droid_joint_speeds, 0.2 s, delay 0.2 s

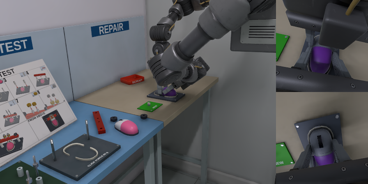R joints 86 12 -121 93 -59 -5 -3, 489 -121 33, 0 0 -100, -11 -99 0, 52. L joints 50 -5 -111 90 25 -90 -99, 459 -117 37, 76 -9 -64, -12 -99 0, 52. Torso joints 799. Base. Camera 5 1054 474, 45 -83 -33, -89 -46 -5

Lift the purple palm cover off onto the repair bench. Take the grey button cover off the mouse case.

[0.01, 0.00, 0.00, 0.02, -0.01, -0.01, 0.02, 0.61, 0.05, 0.01, 0.00, 0.11, 0.00, -0.09, 0.01, 0.61, -0.001, 0.000, 0.000, 0.00]
